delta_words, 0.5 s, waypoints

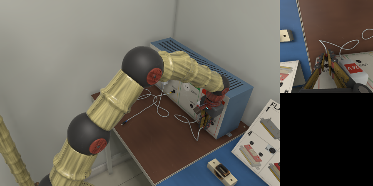R 320 791 769, 3 98 18, -52 -13 85, 10. Base. Camera 883, 1 62 79, 100 -1 0

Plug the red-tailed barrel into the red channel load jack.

R right 7 up 1 away 4 tipaway 0 close 10
